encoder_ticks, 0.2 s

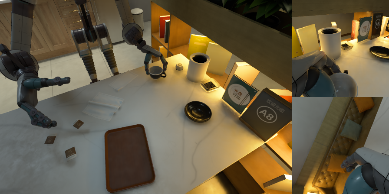R joints 30 32 -8 118 30 -44 113, 758 -209 330, 60 80 -5, 74 -57 -36, 119, tips 21 -14 152, 30 130 154, 6 130 155. L joints -1 14 -7 134 -25 -84 94, 489 282 72, 47 -15 -87, -30 -95 1, 77, tips 21 -8 153, 30 -107 154, 6 -105 154. Torso joints 509. Camera 1170 -66 691, -62 24 -75, 41 91 -4
2386,2408,1952,3386,2385,1546,3333,119,21,-14,152,30,130,154,6,130,155,2042,2205,1963,3577,1762,1097,3113,77,21,-8,153,30,-107,154,6,-105,154,509

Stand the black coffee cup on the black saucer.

2423,2424,1882,3352,2400,1573,3269,119,21,-14,152,30,130,154,6,130,155,2084,2218,1967,3583,1790,1058,3085,62,22,-24,152,30,-96,154,6,-101,154,509
